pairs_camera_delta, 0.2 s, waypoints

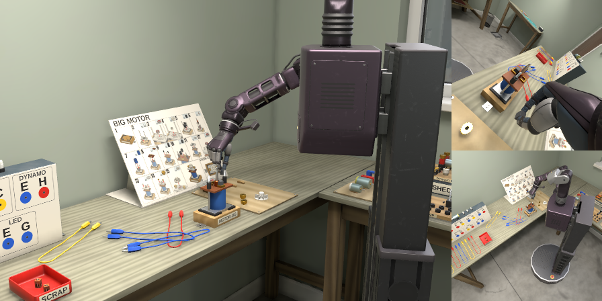R -13 56 1600, 0 96 27, -60 21 -77, 2, tips 13 29 104, 14 48 105, 6 38 53, -8 34 48, -18 34 43. Base. Camera 599, 0 -97 -26

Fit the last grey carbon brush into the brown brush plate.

position x=-25 y=-4 z=-100 rotation rx=-0.2 ry=+3.4 rz=+1.0 grip=-1 thumb thumb_x=+1 thumb_y=+11 thumb_z=-3 index index_x=+1 index_y=-11 index_z=-4 middle middle_x=+0 middle_y=+0 middle_z=+0 ring ring_x=-1 ring_y=+1 ring_z=-1 little little_x=+0 little_y=+1 little_z=+0 | base forward=+0 left=+0 turn_left=+0.0
